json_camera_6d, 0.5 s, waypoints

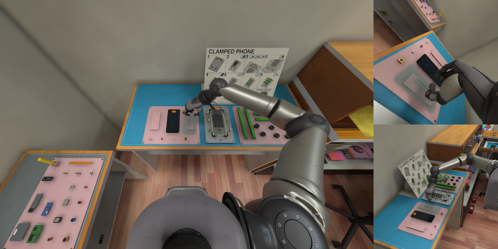R 26 -44 627, 0 51 86, -100 -3 2, 8, tips 14 24 90, 15 54 92, 5 36 63, -8 34 55. Base. Head 0 59. Camera 603, 0 -51 -86
{"arm": {"position": [0.026, -0.044, 0.627], "rotation": [-0.031, 0.858, -0.513, -1.000, -0.025, 0.019], "gripper": 0.008, "thumb": [0.014, 0.024, 0.090], "index": [0.015, 0.054, 0.092], "middle": [0.005, 0.036, 0.063], "ring": [-0.008, 0.034, 0.055]}, "base": [0.000, 0.000, 0.000], "head": [0.002, 1.029]}

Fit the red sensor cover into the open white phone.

{"arm": {"position": [-0.119, 0.036, 0.601], "rotation": [-0.006, 0.858, -0.513, -1.000, -0.007, 0.000], "gripper": 0.008, "thumb": [0.014, 0.024, 0.090], "index": [0.015, 0.054, 0.092], "middle": [0.005, 0.036, 0.063], "ring": [-0.008, 0.034, 0.056]}, "base": [0.000, 0.000, 0.000], "head": [0.001, 1.029]}
